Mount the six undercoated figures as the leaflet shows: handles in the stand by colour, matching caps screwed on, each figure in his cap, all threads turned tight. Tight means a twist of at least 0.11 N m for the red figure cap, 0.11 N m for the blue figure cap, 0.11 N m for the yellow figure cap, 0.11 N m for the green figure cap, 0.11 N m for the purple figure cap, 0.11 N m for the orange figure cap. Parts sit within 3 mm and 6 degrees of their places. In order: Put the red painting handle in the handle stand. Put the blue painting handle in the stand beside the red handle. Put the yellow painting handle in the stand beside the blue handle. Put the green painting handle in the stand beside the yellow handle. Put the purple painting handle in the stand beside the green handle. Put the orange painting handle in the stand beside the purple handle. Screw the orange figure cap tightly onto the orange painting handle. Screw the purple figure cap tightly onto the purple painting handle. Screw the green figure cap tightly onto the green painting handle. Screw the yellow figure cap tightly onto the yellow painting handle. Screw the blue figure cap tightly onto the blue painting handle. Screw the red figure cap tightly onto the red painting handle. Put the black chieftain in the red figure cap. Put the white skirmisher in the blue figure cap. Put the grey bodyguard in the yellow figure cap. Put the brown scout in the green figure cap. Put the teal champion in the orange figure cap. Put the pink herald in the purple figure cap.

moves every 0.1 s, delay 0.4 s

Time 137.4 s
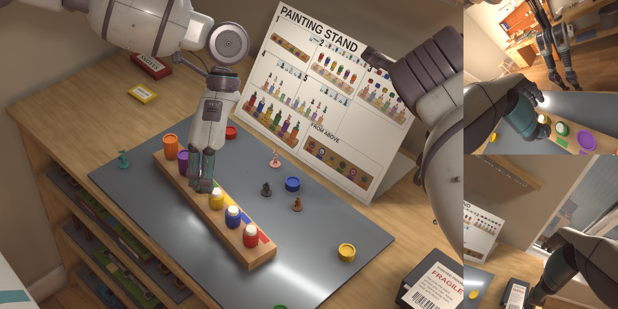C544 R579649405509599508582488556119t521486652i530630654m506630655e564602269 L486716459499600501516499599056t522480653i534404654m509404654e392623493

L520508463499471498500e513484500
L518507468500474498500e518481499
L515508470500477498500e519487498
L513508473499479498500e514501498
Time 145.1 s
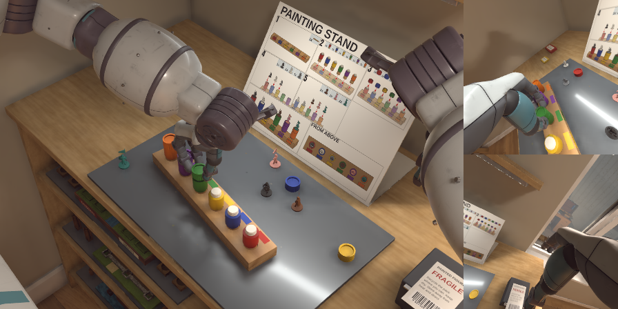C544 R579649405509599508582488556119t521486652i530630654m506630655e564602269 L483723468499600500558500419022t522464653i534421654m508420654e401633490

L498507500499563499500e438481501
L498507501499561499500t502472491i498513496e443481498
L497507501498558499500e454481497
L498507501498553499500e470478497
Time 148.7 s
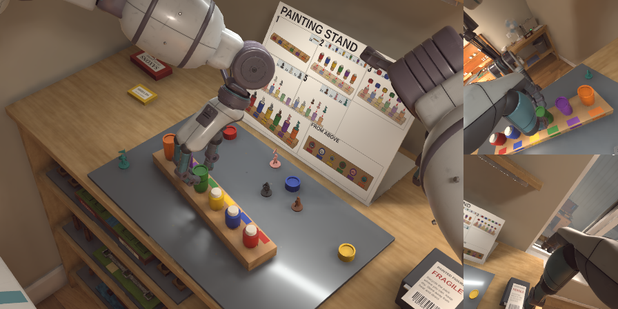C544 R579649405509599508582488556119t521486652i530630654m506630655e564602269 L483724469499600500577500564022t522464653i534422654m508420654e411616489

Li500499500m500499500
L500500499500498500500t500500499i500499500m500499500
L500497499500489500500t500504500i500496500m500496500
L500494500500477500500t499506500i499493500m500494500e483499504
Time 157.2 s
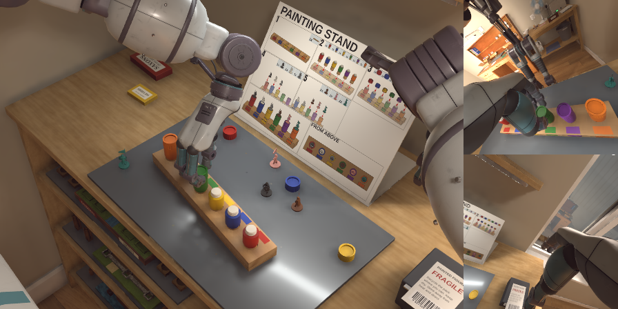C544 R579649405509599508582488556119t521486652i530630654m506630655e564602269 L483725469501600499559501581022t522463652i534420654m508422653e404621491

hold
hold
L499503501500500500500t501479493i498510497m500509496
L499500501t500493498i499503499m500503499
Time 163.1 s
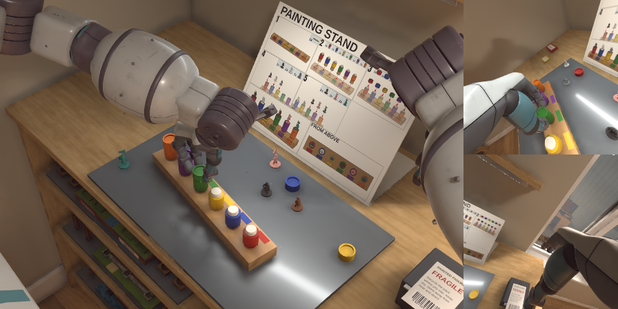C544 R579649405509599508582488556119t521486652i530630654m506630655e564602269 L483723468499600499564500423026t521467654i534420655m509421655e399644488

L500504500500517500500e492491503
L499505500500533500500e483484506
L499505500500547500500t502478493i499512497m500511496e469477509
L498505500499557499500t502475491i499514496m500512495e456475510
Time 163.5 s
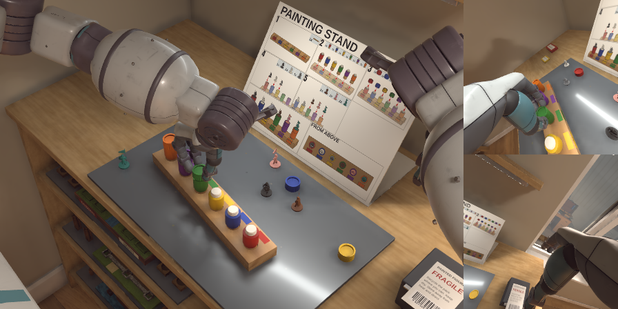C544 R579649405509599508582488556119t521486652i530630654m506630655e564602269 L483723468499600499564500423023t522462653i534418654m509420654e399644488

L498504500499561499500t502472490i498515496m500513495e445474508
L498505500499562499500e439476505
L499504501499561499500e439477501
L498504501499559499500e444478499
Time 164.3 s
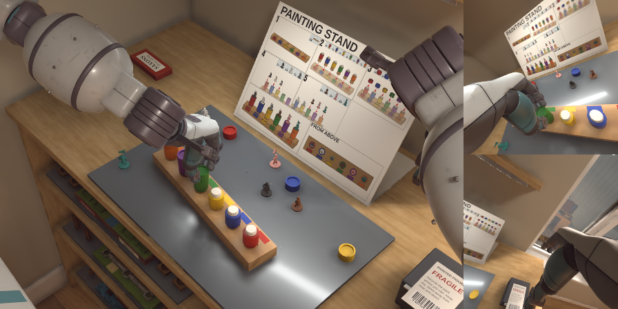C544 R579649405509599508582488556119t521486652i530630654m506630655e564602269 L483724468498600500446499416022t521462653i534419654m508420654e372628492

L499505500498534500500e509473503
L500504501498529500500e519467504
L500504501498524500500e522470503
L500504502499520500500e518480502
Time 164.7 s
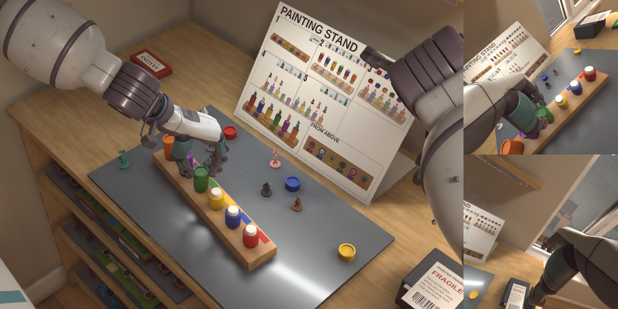C544 R579649405509599509582488556119t521486652i530630654m506630655e564602269 L482724468498600501404499472022t521462653i534419654m508420654e359618492

L500504501499518501500e511495501
L499505501499517501500e503510501
L500504500499520501500e495526500
L500505500499523501500e495533499
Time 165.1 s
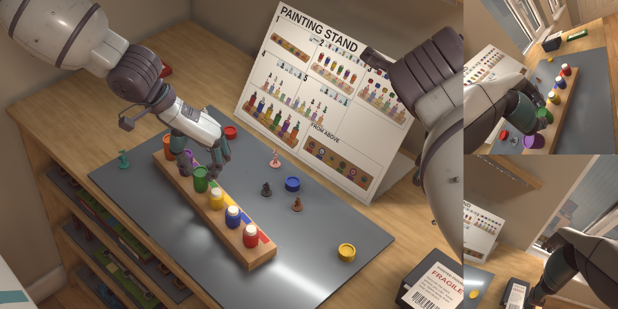C544 R579650405509599508582488556119t521486652i530630654m506630655e564602269 L482724468500600501401499514022t521462653i534419654m508420654e364607493

L499505500499528500500e502529499
L500504500499534500500
L500505499499539500500
L501505499499544501500e535517502
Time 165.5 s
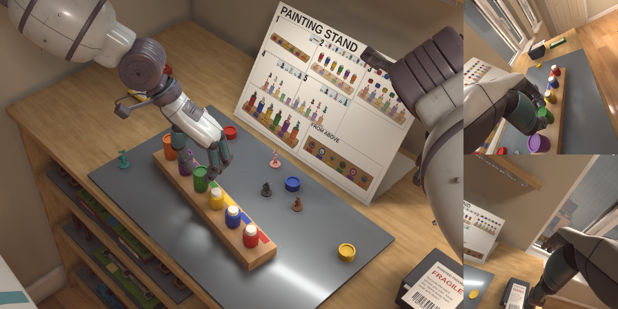C544 R579649405509599508582488556119t521486652i530630654m506630655e564602269 L482724469499600501408499539022t521462653i534419654m508420654e365609493

L501505499499548501500e545512502
L501506498500548501500e549509501
L500507497500546502500e548508499
L499507496500544502500e548506497
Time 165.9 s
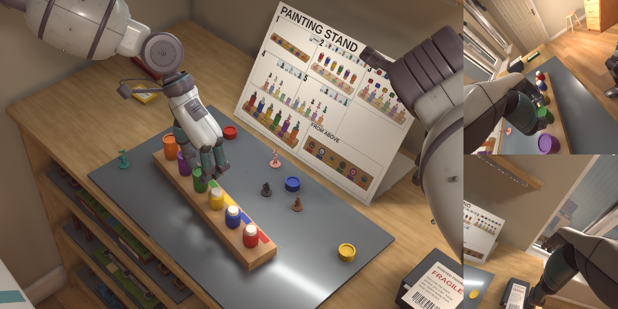C544 R579649405509599508582488556119t521486652i530630654m506630655e564602269 L482724469500600500434500575022t521462653i534419654m508420654e368619493

L498508496500544502500e547504496
L498508496500544502500e544502495
L497508497500542502500t498471490i498516495m500510497e540501494
L498507499500537502500e533500494
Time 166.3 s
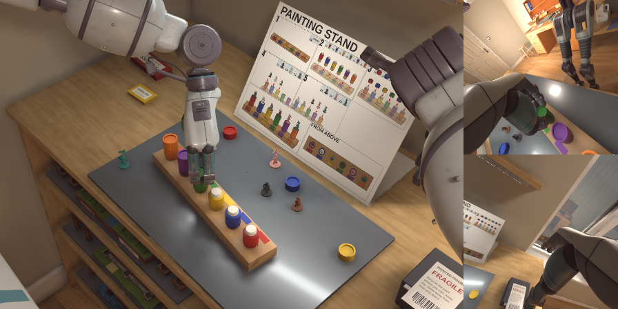C544 R579649405509599508582488556119t521486652i530630654m506630655e564602269 L483724469501600500492500600022t523463653i534419654m508422653e384622493

L497505500501531502500e526498495
L497505499501523502500e519500496
L497505499500515501500t495471490i498515495m500508497e512500497
L498505500500508501500
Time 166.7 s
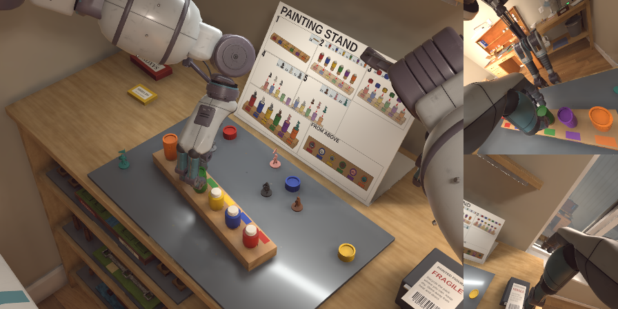C544 R579650405509599508582488556119t521486652i530630654m506630655e564602269 L482725468501600499549500587022t527463653i534419654m508424653e400622491

hold
hold
hold
hold
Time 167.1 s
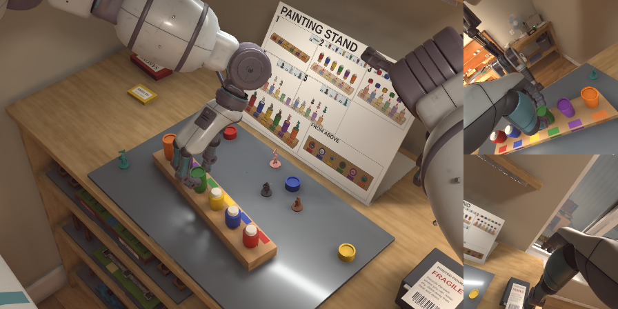C544 R579649405509599508582488556119t521486652i530630654m506630655e564602269 L482725468500600499575500566022t525463653i534419654m508423653e407621490

hold
L500502501t498478493i498511497m501507497
L502499503500500500500t499493498i499504499m500503499
L502499503t501500500i500499500m500501500
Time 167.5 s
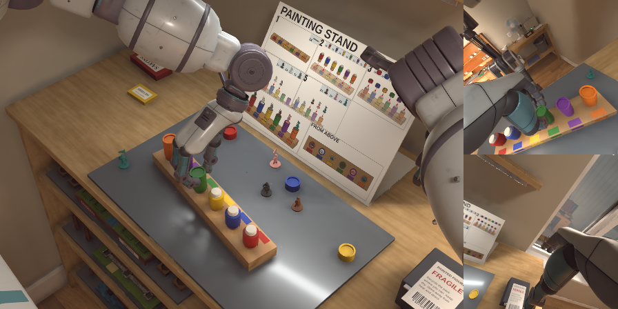C544 R579649405509599508582488556119t521486652i530630654m506630655e564602269 L482725468500600500577500564022t523463653i534419654m508422653e408621490

Lt501501500m499500500
Lt501500500i500499500
L500499499t500500499m500499500
L499493498t500502500i500497500m500497500
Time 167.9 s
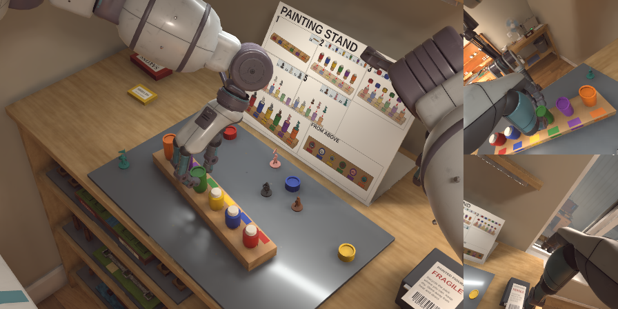C544 R579649405509599508582488556119t521486652i530630654m506630655e564602269 L482725468500600500577500564023t521464653i534419654m508421654e408621490

L499486497t500507500i500493500m501492500
L499485498t499507500i499492500m501491500
L499489498i499496500m501495500
Lt499501500i499500500
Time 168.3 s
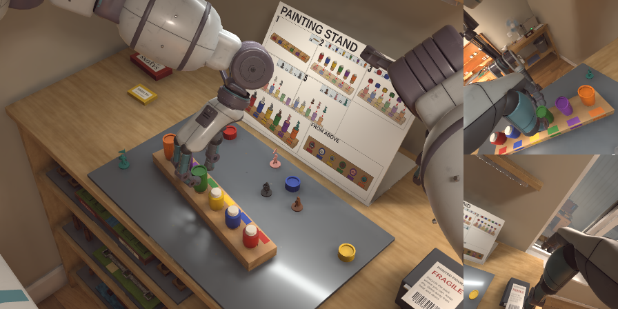C544 R579649405509599508582488556119t521486652i530630654m506630655e564602269 L483725469500600500577500564027t522466653i535417654m507420654e408621490

Li500502500
hold
hold
hold
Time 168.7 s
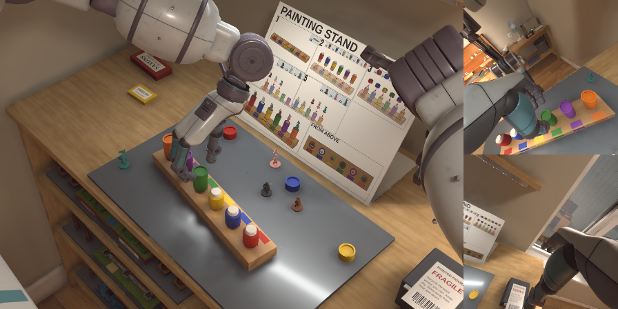C544 R579649405509599508582488556119t521486652i530630654m506630655e564602269 L482719468500600500577500564042t522473653i534410654m508411654e407619490

hold
hold
L499501500
hold
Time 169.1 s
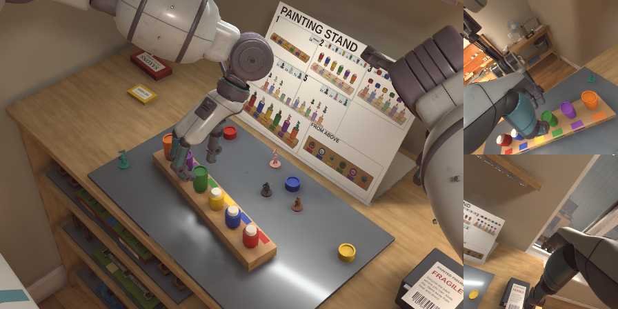C544 R579649405509599508582488556119t521486652i530630654m506630655e564602269 L482719468500600500577500564041t521473653i534411654m509411654e407619490

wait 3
Le495514500
Le491525500
L499501501500500501500e490530499
Le491528498
Le491528497
Le491528496
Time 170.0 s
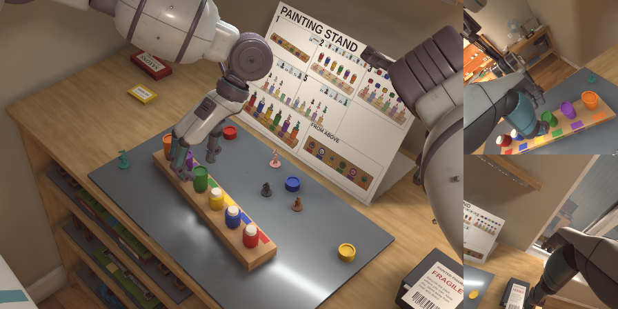C544 R579649405509599508582488556119t521486652i530630654m506630655e564602269 L482719467500600500577500564041t521473653i534412654m509411654e406620490

Le492528496
Le493527495
Le494528494
Le494527492
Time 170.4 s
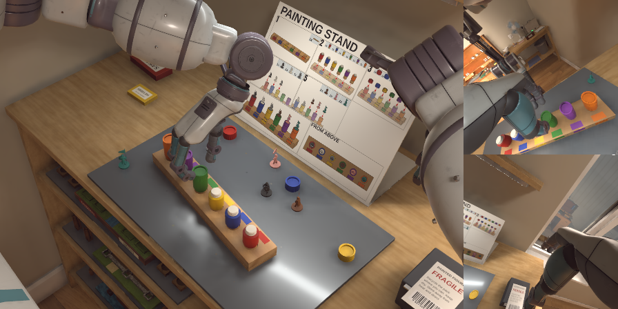C544 R579649405509599508582488556119t521486652i530630654m506630655e564602269 L482719468499600499577501564041t521473653i534412654m509411654e402632490

Le495527491
L499501500e496521493
hold
hold
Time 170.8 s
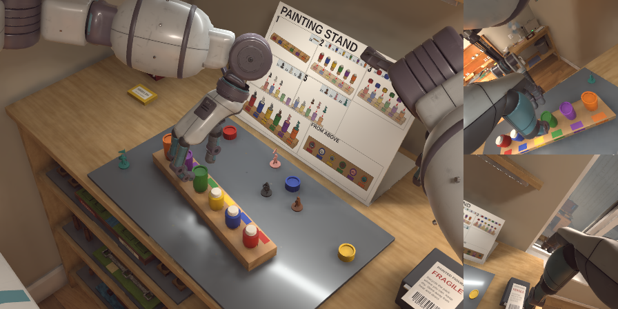C544 R579649405509599508582488556119t521486652i530630654m506630655e564602269 L482719468499600499577501564041t521473653i534412654m509411654e399643488

hold
hold
hold
L504495498500496500500t500502500i500498500m501498500e503493502
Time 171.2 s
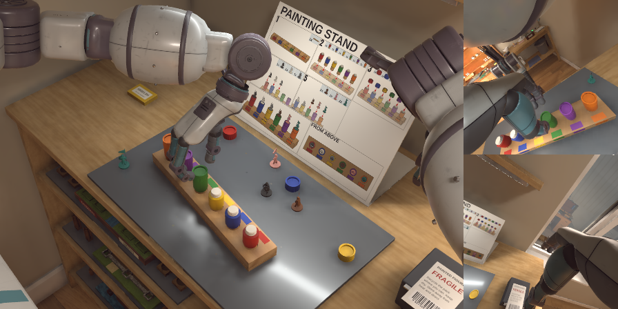C544 R579649405509599508582488556119t521486652i530630654m506630655e564602269 L482719468499600499577501564041t521473653i534412654m509411654e397651485

L510491495500491500500t500505500i500495500m501495500e506484505
L521490490500481500500t500507500i500493500m500493500e511478505
L529494485500473500500t500506500e512488502
L537497481500466500500e511500498
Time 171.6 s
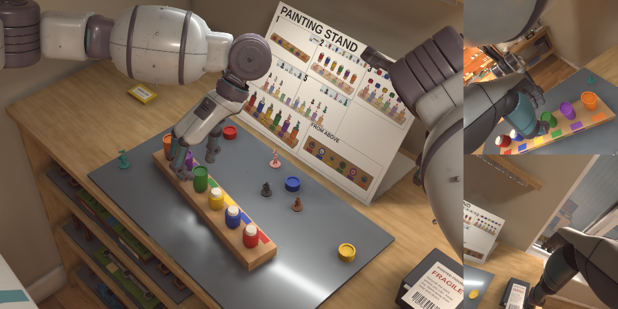C544 R579649405509599508582488556119t521486652i530630654m506630655e564602269 L482719468499600500577501564041t521473653i534412654m509411654e398651485

L541501479499462499500
L543503479499461499500
L543504479500460498500
L542507477500460498500
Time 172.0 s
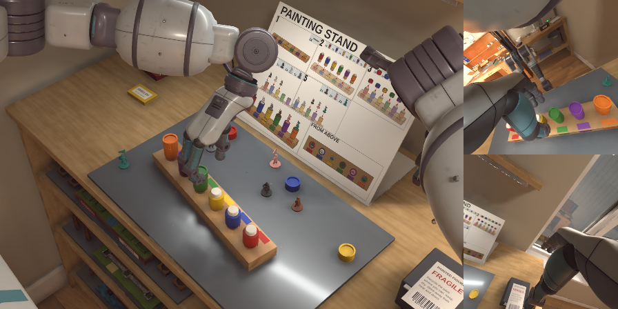C544 R579649405509599508582488556119t521486652i530630654m506630655e564602269 L489716464499600500559500580054t521479653i534405655m509405654e401645487

L542508478500460498500
L542509478499461498500
L543510478500461498500
L543512478500461498500
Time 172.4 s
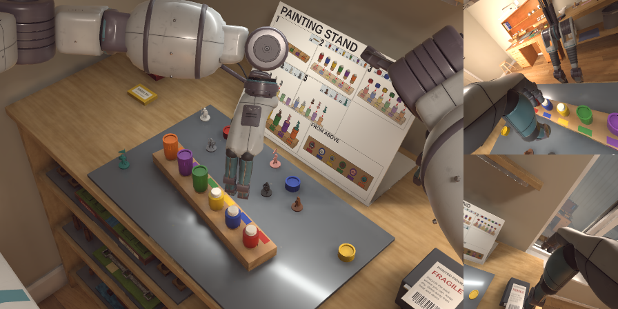C544 R579649405509599508582488556119t521486652i530630654m506630655e564602269 L506717455498600500510500599056t521480653i534404655m509404654e405649485

L543512478500461498500e507507495
L542514478500462498500e510509494
L542515477501462498500e513521487
L541519478501463498500e516529482
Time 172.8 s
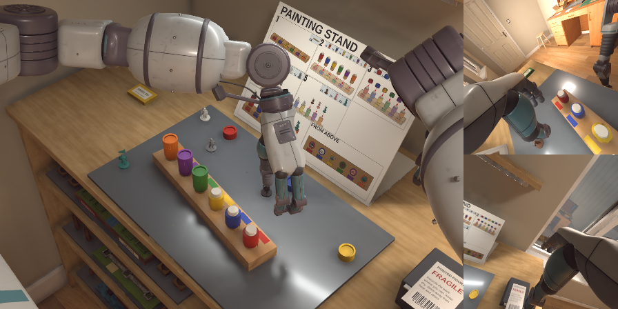C544 R579649405509599508582488556119t521486652i530630654m506630655e564602269 L523720446497600500456499590056t521480653i534404655m509404654e406654482

L539518479501465497500
L533517483501471497500
L525516487501478498500
L515513492501486499500
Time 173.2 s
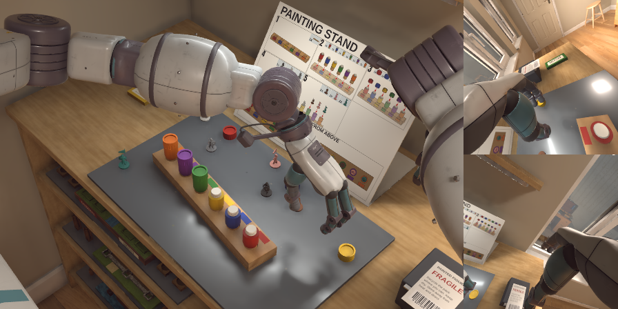C544 R579649405509599508582488556119t521486652i530630654m506630655e564602269 L540726437497600499416498555056t521480653i534404655m509404654e412659479

L509508495502492499500
hold
L501502499
hold
